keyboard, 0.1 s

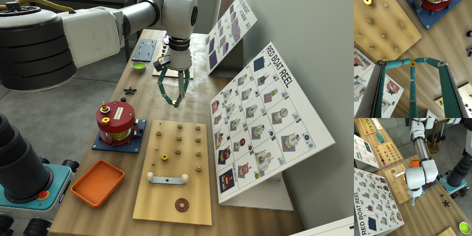R 22 465 582, 0 100 0, -28 0 96, 14, tips 0 -13 199, 12 6 199, -13 7 199. Base. Camera 530, 4 68 73, 100 -6 0

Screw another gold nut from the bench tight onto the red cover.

> a12 r21 s4 q12 x14
